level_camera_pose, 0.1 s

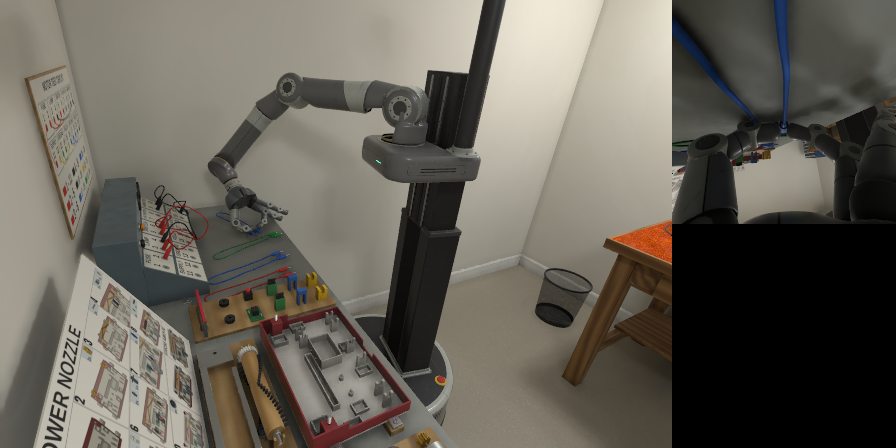R -260 600 1191, 53 73 -43, 73 -14 67, 7, tips 0 -16 157, 30 122 159, 0 14 160, -30 124 157. Base. Camera 609, 3 43 90, 100 -6 0
R435650548553573457573486567007t500500500i500500500m500500500r500500500 B500500500

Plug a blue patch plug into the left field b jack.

R436651548555572458573485567002t500498501i500502498m500495500
